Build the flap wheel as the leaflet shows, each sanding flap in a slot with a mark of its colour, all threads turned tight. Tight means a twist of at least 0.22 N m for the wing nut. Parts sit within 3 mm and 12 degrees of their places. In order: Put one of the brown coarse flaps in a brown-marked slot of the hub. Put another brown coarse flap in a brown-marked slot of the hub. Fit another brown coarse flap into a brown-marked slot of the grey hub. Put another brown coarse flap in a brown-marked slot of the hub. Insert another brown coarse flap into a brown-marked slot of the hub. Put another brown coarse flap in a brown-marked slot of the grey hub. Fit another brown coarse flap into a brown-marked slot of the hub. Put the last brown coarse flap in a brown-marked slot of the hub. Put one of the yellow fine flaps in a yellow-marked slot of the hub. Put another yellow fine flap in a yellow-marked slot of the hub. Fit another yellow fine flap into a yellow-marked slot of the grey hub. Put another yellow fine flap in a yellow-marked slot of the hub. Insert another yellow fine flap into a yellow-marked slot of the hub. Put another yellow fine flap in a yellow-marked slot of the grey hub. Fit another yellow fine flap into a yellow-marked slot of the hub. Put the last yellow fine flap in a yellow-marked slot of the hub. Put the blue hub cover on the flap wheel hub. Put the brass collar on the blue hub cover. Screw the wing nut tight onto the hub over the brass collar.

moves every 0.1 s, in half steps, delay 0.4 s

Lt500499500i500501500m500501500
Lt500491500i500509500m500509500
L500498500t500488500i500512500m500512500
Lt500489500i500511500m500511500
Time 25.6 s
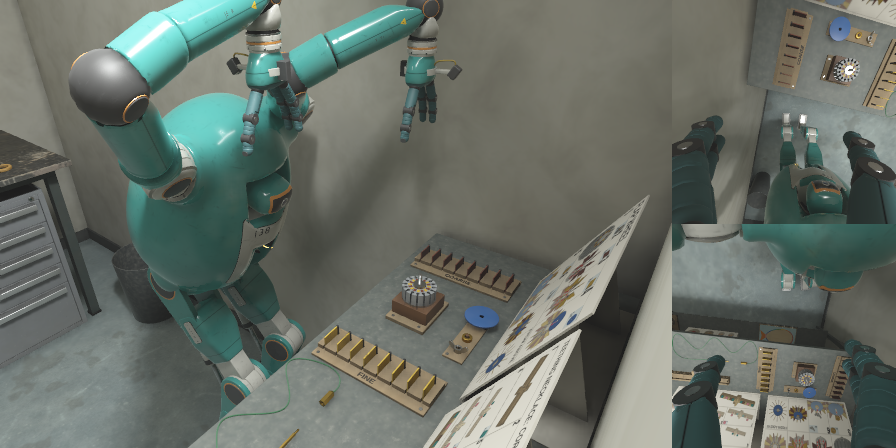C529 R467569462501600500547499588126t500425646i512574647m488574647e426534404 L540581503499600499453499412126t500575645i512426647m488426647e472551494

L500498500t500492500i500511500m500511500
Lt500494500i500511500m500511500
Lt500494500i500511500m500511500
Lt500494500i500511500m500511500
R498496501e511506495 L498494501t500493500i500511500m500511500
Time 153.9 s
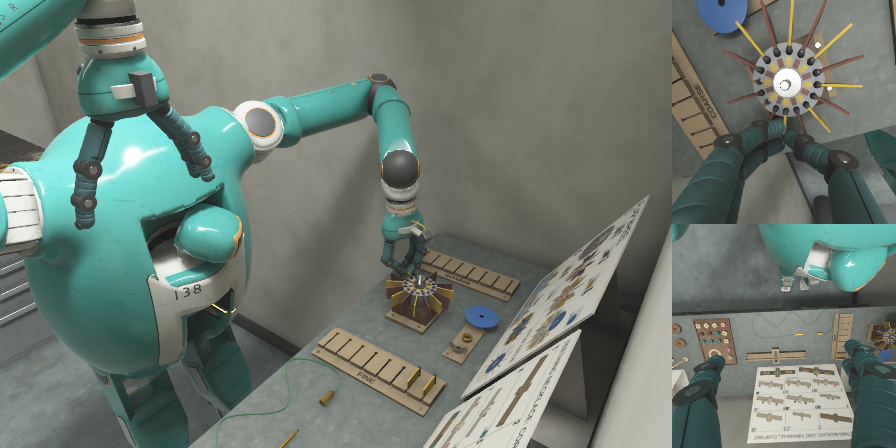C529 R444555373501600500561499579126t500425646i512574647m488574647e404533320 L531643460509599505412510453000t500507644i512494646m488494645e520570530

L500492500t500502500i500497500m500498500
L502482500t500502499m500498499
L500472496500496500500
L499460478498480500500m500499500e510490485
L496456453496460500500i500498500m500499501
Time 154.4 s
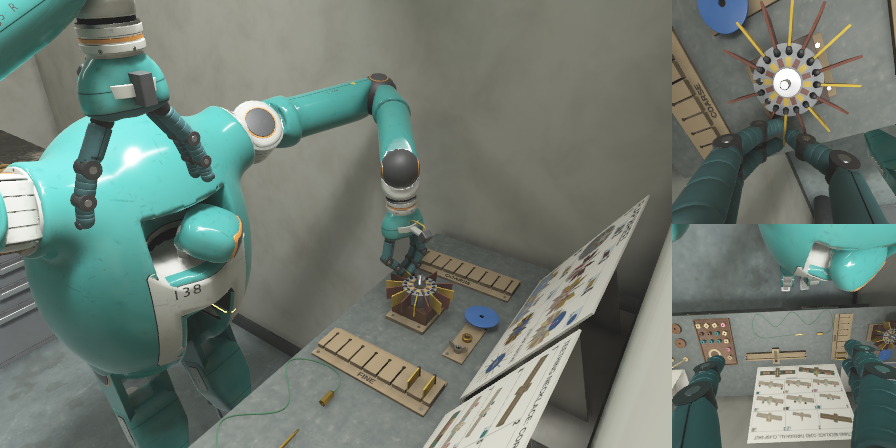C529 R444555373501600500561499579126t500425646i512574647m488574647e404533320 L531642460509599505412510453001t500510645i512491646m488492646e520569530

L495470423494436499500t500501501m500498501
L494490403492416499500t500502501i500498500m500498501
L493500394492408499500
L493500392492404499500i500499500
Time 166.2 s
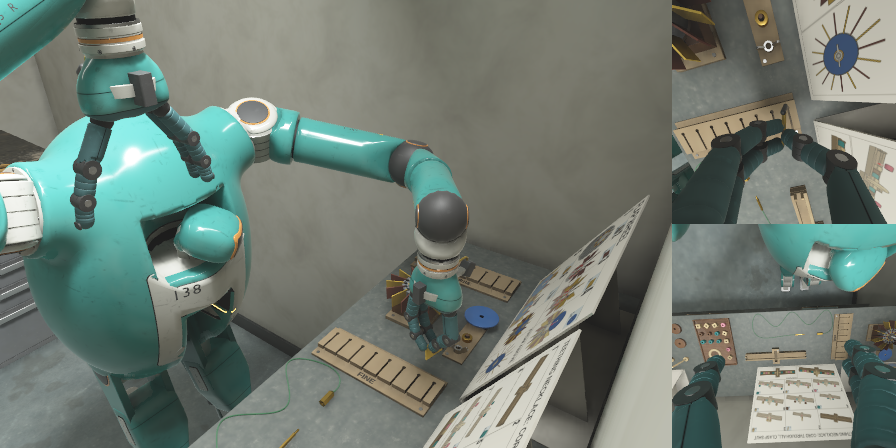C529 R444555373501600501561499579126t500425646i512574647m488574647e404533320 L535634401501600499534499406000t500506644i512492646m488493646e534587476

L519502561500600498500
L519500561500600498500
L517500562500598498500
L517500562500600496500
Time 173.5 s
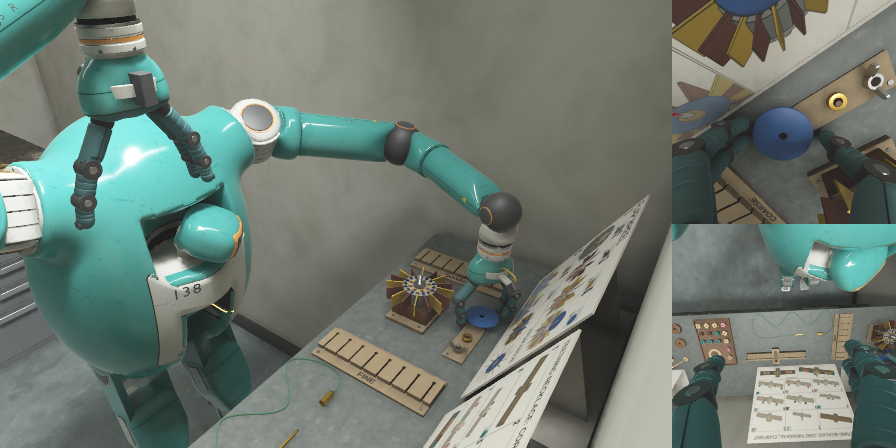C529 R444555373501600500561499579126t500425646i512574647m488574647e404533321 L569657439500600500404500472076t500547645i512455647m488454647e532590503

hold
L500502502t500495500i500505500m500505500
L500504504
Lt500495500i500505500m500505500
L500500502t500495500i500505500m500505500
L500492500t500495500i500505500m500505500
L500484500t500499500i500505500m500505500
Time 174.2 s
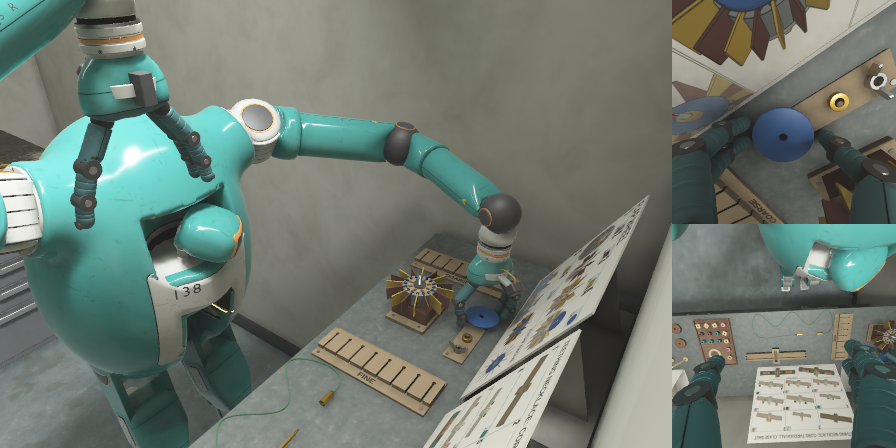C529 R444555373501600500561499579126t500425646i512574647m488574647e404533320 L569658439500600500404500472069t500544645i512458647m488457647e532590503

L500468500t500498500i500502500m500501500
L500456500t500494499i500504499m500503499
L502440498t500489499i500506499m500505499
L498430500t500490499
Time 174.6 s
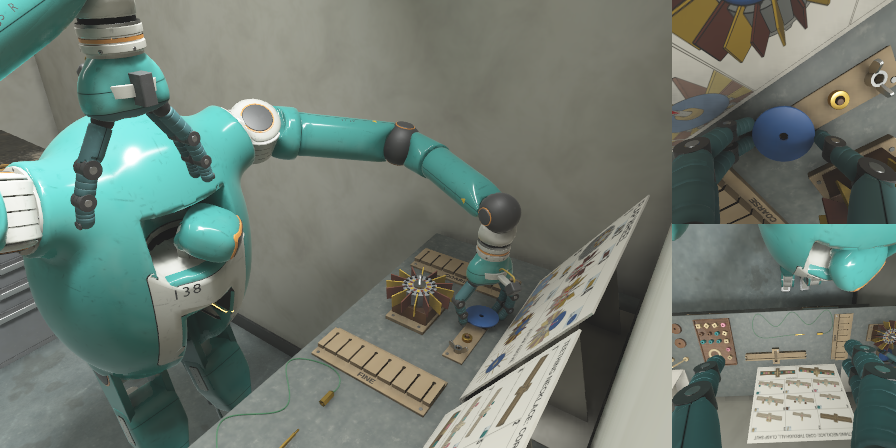C529 R444555373501600500561499579126t500425646i512574647m488574647e404533320 L569657439500600500404500472063t500541646i512461647m488461647e532589503

L479424506t500490499i500507500m500507500
L456426513
L429444520
L410468525i500508499
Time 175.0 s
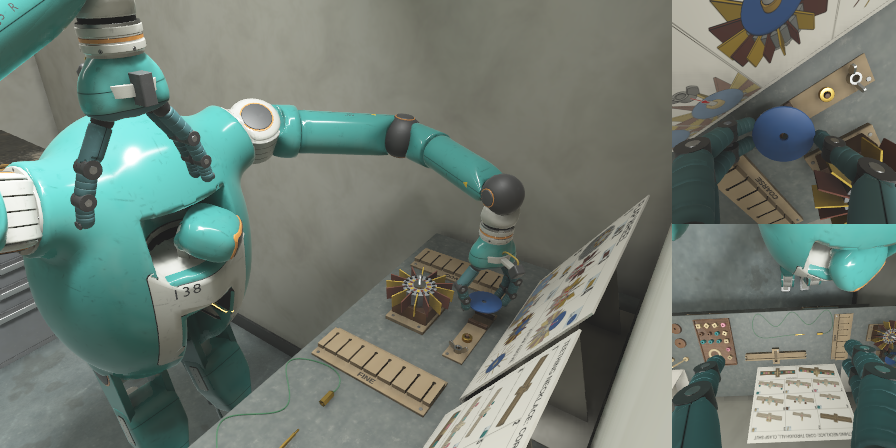C529 R444555373501600500561499579126t500425646i512574647m488574647e404533321 L568642439500600500404500472062t500540645i512461646m488461646e532584504

L400496528
L402512528
L425516523
L452510512
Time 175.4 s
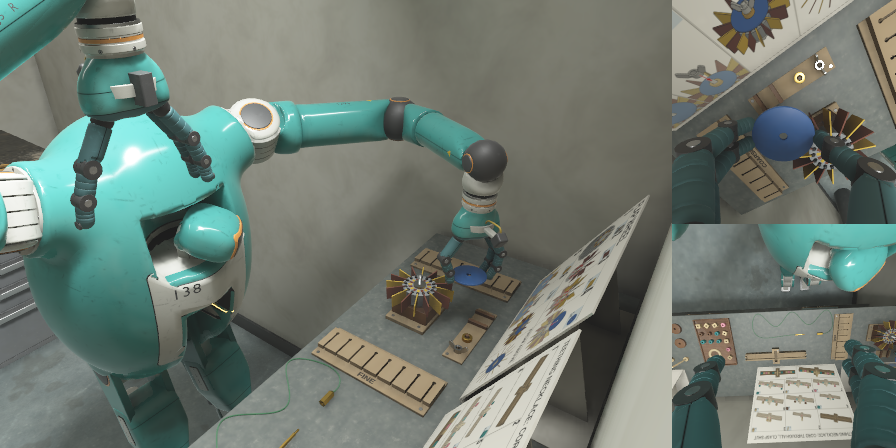C529 R444555373501600501561499579126t500425646i512574647m488574647e404533320 L555633443501600500404501472061t500540645i512461647m488461647e530577513

L479504506
hold
L500500500
hold
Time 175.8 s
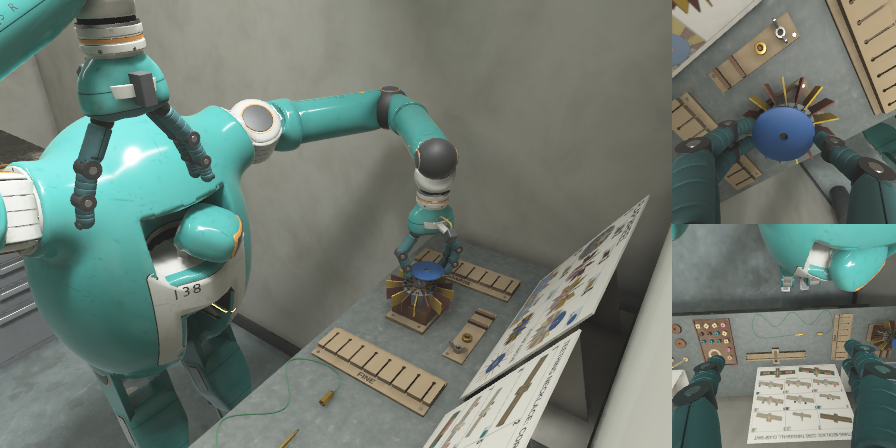C529 R444555373501600500561499579126t500425646i512574647m488574647e404533320 L538635448500600501404501472061t500540645i512462647m488461647e526574521

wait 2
L500502500502500500500
L500506500504500500500
L500508500
L500510500
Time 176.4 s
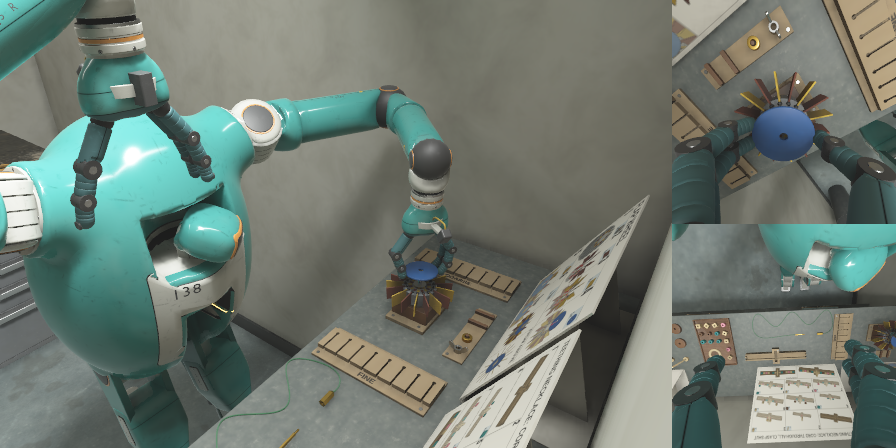C529 R444555373501600500561499579126t500425646i512574647m488574647e404533321 L538635448500600501404500472061t500540645i512462647m488461647e526574521

L500512500
L500510500
L500510500
L500510500
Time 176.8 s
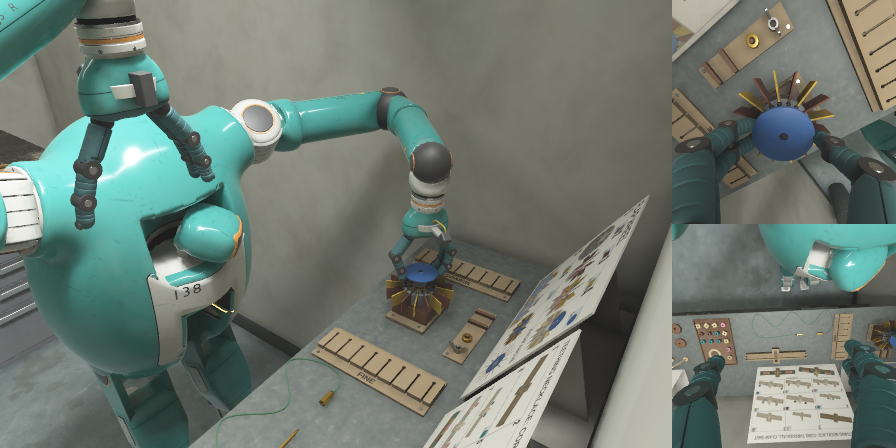C529 R444555373501600500561499579126t500425646i512574647m488574647e404533320 L537637448500600502404500472061t500540645i512462647m488461647e527575520

L500510500
L500510500
L500512500
L500508500
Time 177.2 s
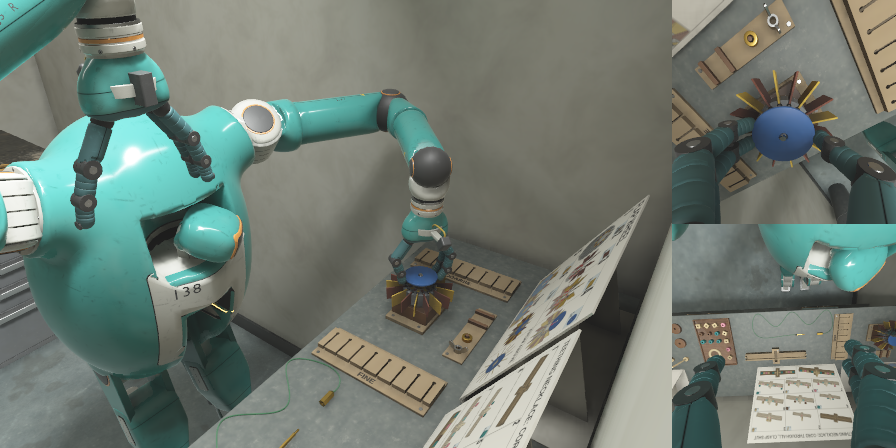C529 R444555373501600500561499579126t500425646i512574647m488574647e404533320 L538639448500600502404500472061t500540645i512462647m488461647e527576520

L500504500
hold
hold
L500498500t500495500i500504500m500504500
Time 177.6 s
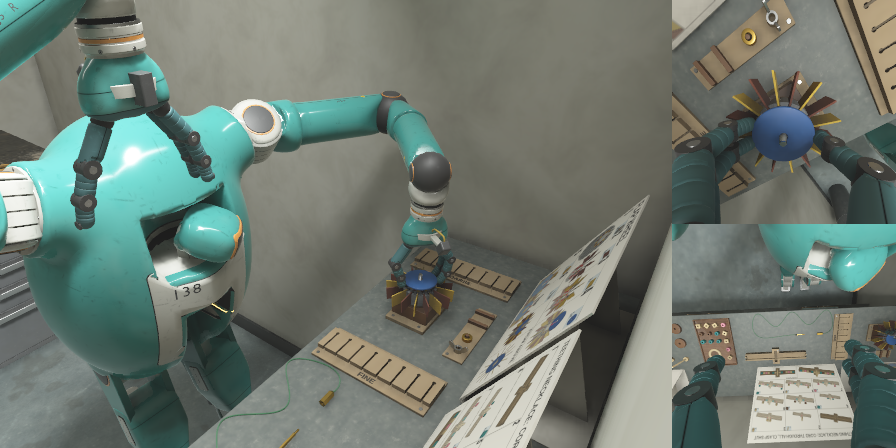C529 R444555373501600500561499579126t500425646i512574647m488574647e404533320 L538641448499600502404500472061t500540645i512462647m488461647e527577520

Lt500501500i500501500m500501500
Lt500501500i500499500m500498500
L500496500t500502500i500497500m500497500
L500490500t500503500i500496500m500496500
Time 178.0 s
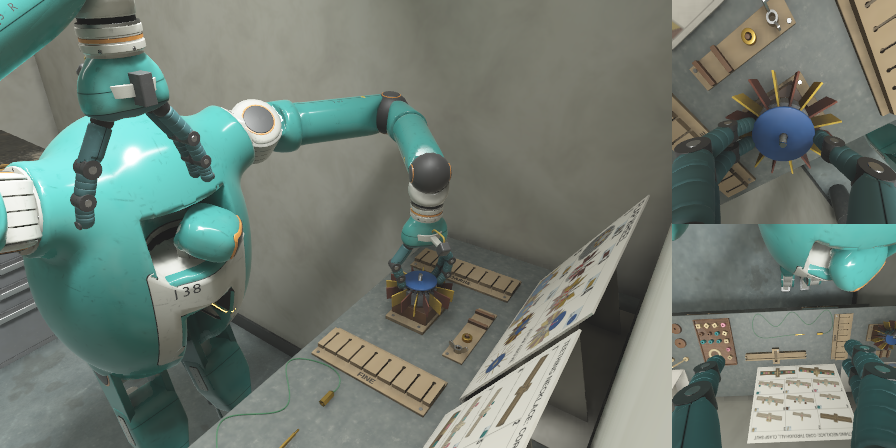C529 R444555373501600500561499579126t500425646i512574647m488574647e404533321 L538641448500600502404500472062t500540646i512461647m488461647e527577520

L500484500t500506500i500494500m500494500
L500484500t500505500
L500488500t500503500
L500494500
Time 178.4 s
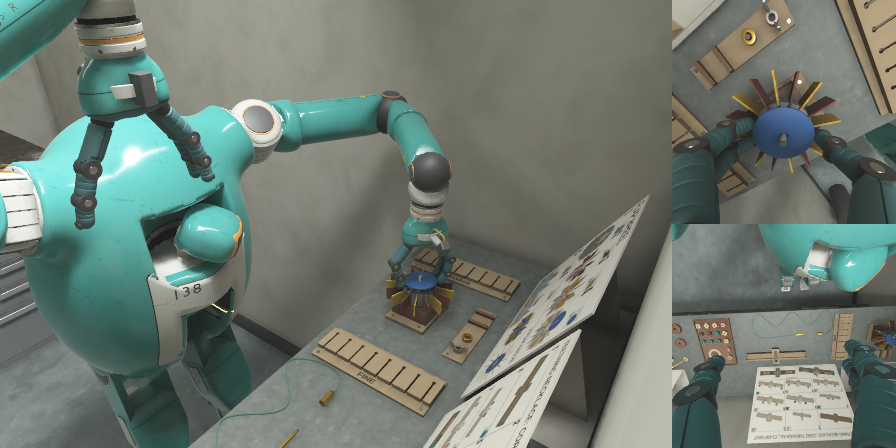C529 R444555373501600500561499579126t500425646i512574647m488574647e404533320 L538640448500600502404500472067t500543646i512459647m488459647e527577520

hold
hold
hold
Lt500504501i500495501m500496501
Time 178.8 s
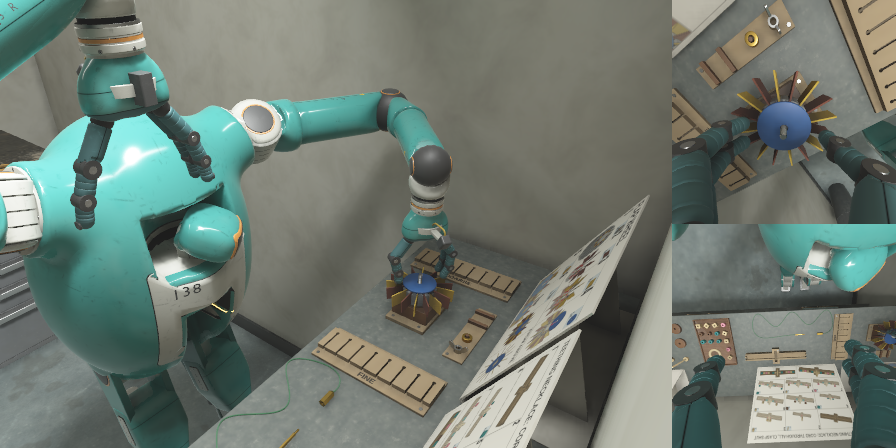C529 R444555373501600500561499579126t500425646i512574647m488574647e404533321 L538637448500600502404500472076t500547646i512454647m488454647e527576520

Lt500513502i500486501m500487501
Lt500520502i500479501m500482501
Lt500523499i500481500m500477499
Lt500515498i500485498
Lt500509497
Lt500503499
Lt500501500
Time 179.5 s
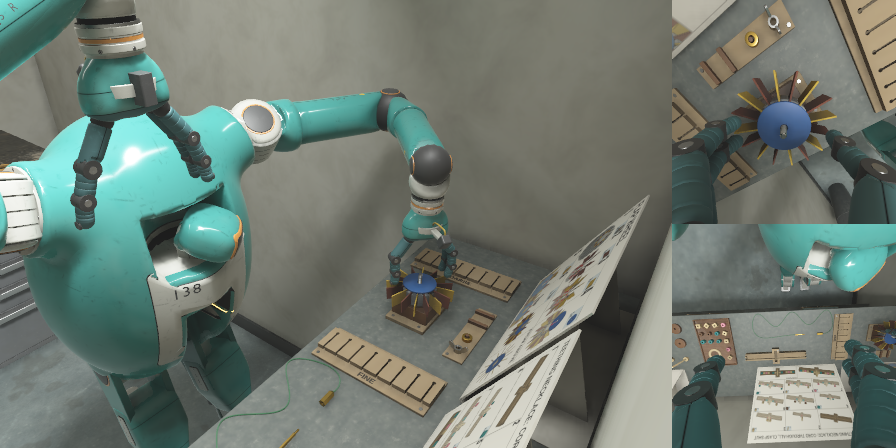C529 R444555373501600500561499579126t500425646i512574647m488574647e404533320 L538637448500600502404500472109t500564648i512437648m488439648e527576520

Lt500495500i500504500m500504500
L500498500t500487500i500512500m500512500
L500496500i500512500
Lt500490499i500511499m500510499
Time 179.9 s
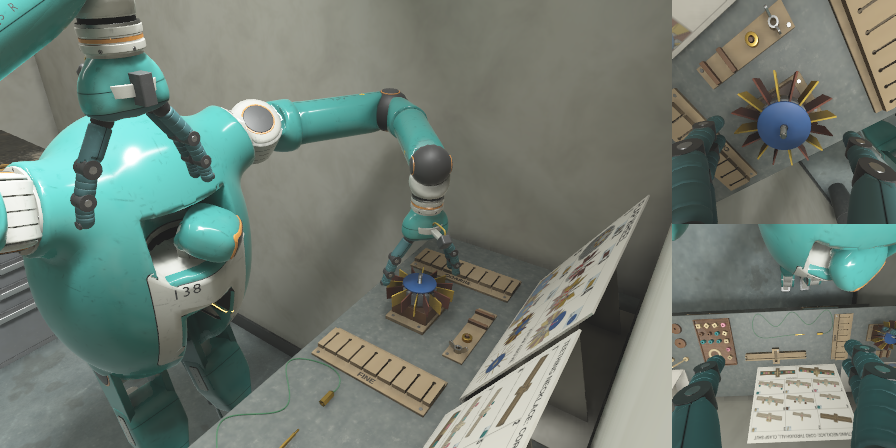C529 R444555373501600500561499579126t500425646i512574647m488574647e404533320 L538637448500600502404500472126t500576645i512427647m488426647e527576520

L502498496t500493500i500511500m500510500
L514500484500504500500t500494500i500512500m500511500
L528500467500510500500t500495500i500512500m500511500
L546500449498518500500t500494500i500512496m500511499
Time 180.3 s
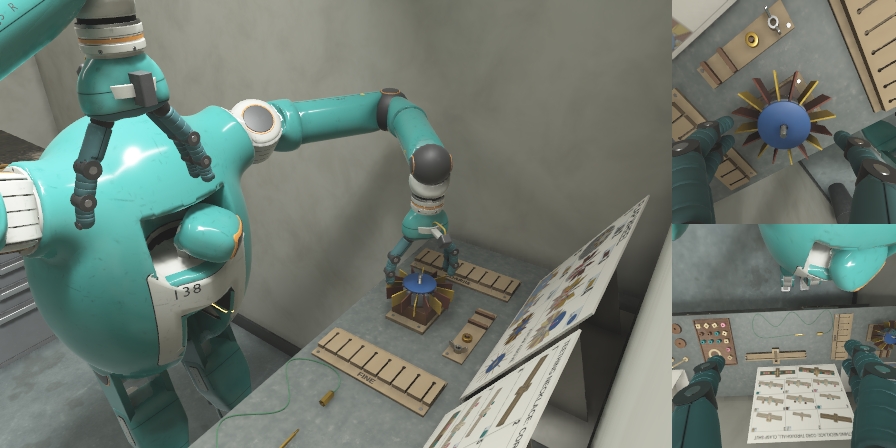C529 R444555373501600500561499579126t500425646i512574647m488574647e404533321 L538637448500600502404500472103t500561646i512442647m488440647e527576520

L560502435498522500500t500493500i500512491m500511495
L565502427498524500500t500492500i500514485m500512489
L561504429498524500500t500491498i500511488m500513485
L549524445498518498500t500491494i500510493m500511489
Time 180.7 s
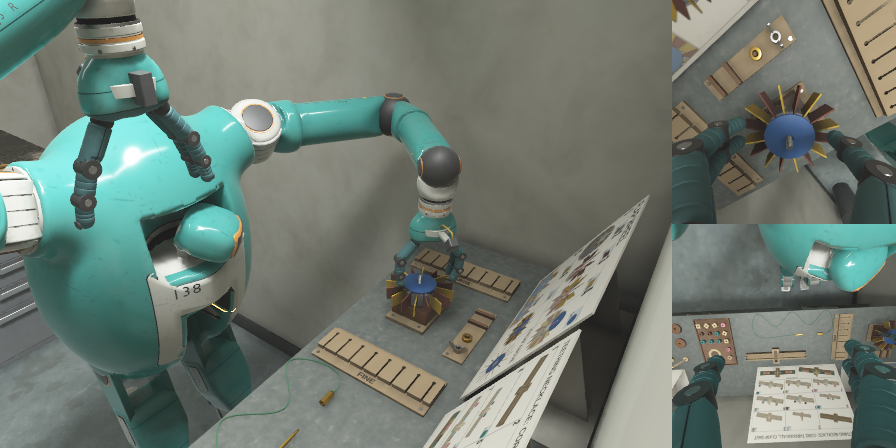C529 R444555373501600500561499579126t500425646i512574647m488574647e404533321 L543637442500600501402500479084t500555646i512455646m488452647e529579514

L530550465498512498500t500491491i500510498m500510494
L514566486t500490487i500511499m500510498
L504572497t500489489i500506499m500511499
L500564502t500490493i500505500m500505500
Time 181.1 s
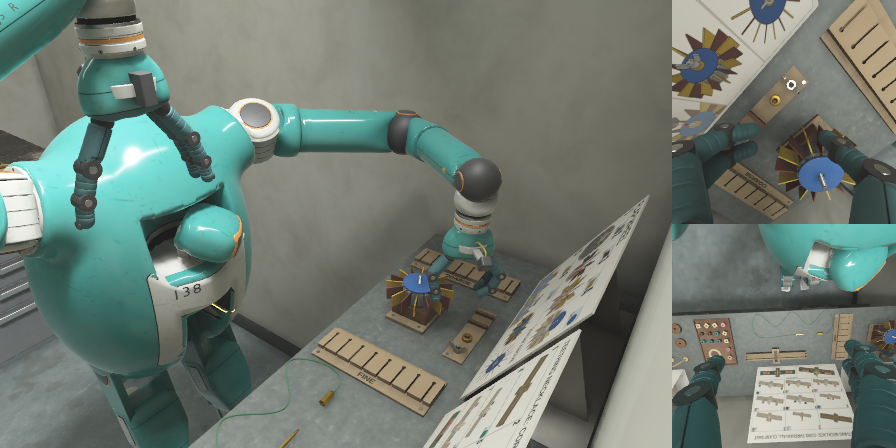C529 R444555373501600500561499579126t500425646i512574647m488574647e404533321 L557640426500600500400500496054t500542642i512472631m488470632e534584498

L498554502t500493497m500505500
L500536500500500500500t500494499
L500518500t500495500m500502500
L500508500t500493501
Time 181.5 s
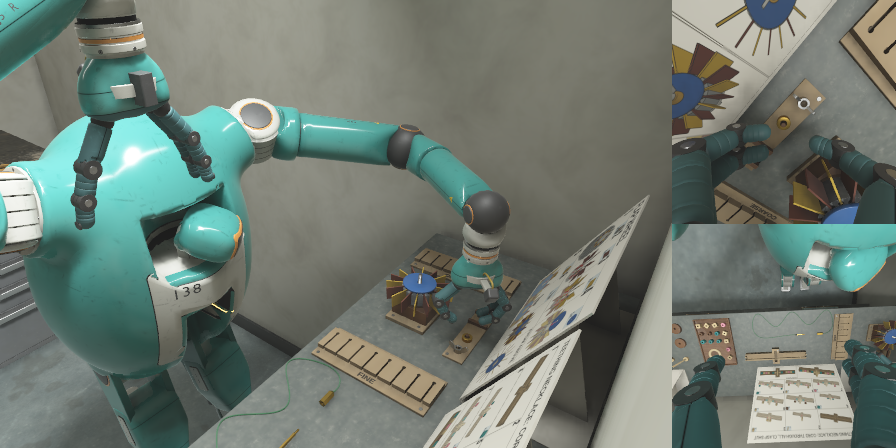C529 R444555373501600500561499579126t500425646i512574647m488574647e404533321 L558653425500600500400500498033t500530630i512480630m488480630e533591495

hold
Lt500499499i500501499m500501499
Lt500496497i500505498m500505498
Lt500498499i500502499m500501499
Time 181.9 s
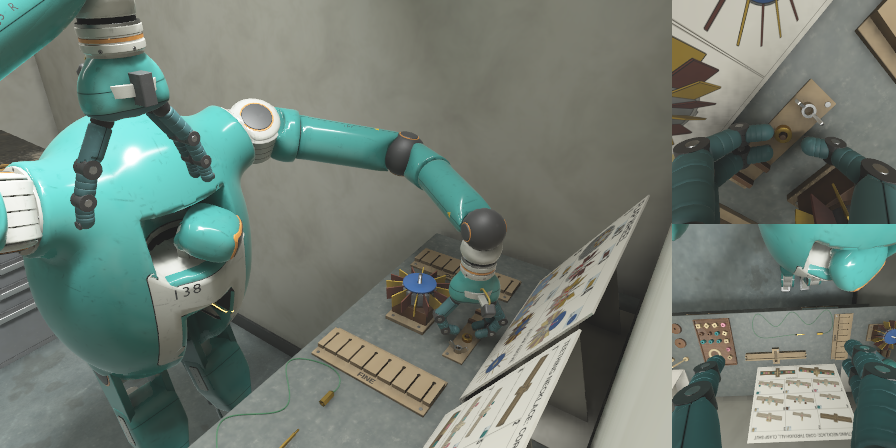C529 R444555373501600500561499579126t500425646i512574647m488574647e404533321 L558659425500600500400500498023t500522630i512482631m488482630e533593495

Lt500495498i500504499m500504499
Lt500500501i500497501m500497501
Li500497501
Lt500502502
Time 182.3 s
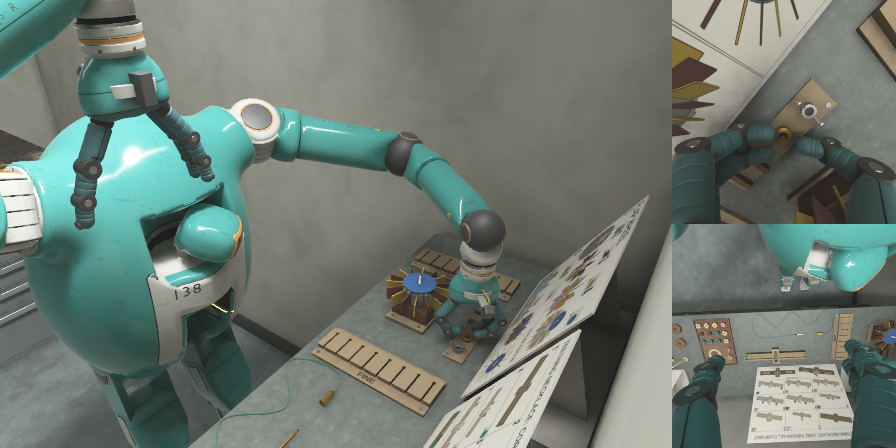C529 R444555373501600500561499579126t500425646i512574647m488574647e404533321 L558659426500600500400500498016t500518628i512485629m488485629e533593495

L500504500500494500500t500501501m500499501
L500508500500490500500
L498510500
L500510502
L500512502
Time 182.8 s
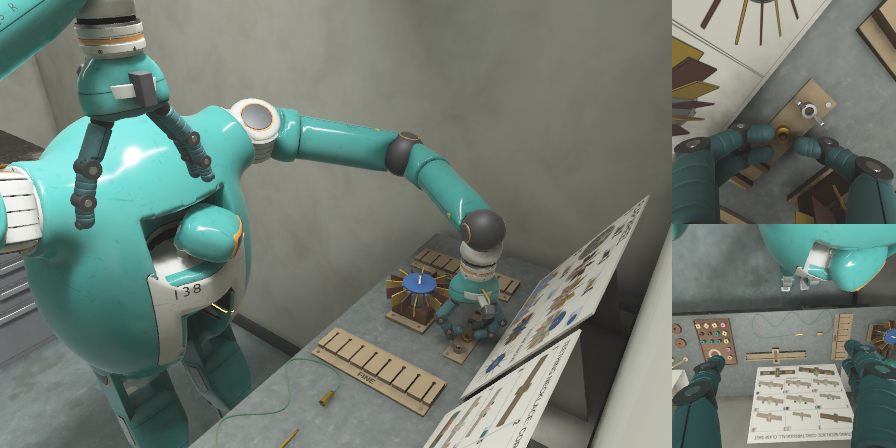C529 R444555373501600500561499579126t500425646i512574647m488574647e404533321 L558659426500600500400500496020t500519629i512482630m488482630e533593495

L500512500
L500510500
L500508500
hold
